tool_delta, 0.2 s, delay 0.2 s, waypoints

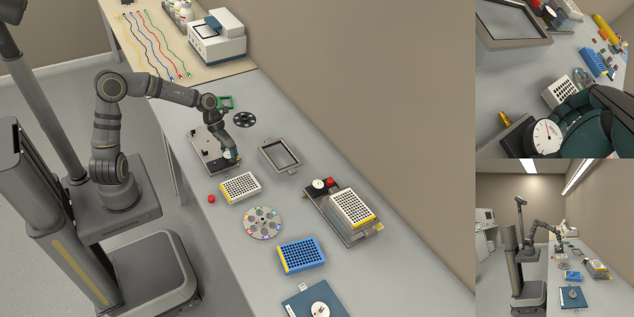R -23 913 829, 1 100 0, 63 -1 -78, 37, tips 12 12 104, 18 62 105, 3 62 105. Base. Camera 1820, 1 75 66, 100 -1 0

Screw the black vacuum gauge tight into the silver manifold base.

R501500500500499595485t504520496i499490498m500496499 B500500500
